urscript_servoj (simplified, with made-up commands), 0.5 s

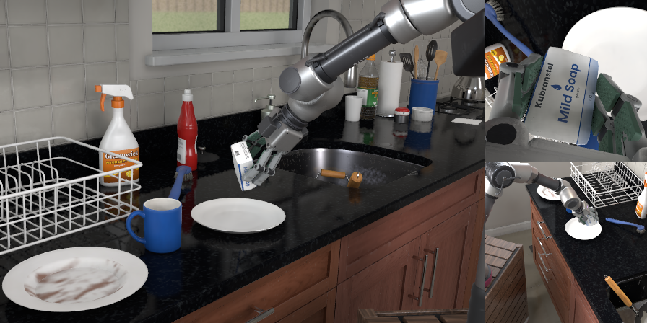R joints -51 23 102 17 17 -73, 723 414 125, 33 54 -78, -85 -18 -49, 66. Camera -555 592 498, 95 -12 -27, -12 -99 3
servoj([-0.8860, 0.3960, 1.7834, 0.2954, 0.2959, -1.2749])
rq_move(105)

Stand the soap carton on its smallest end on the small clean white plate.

servoj([-0.8377, 0.4258, 1.7602, 0.7827, 0.3616, -1.3982])
rq_move(111)
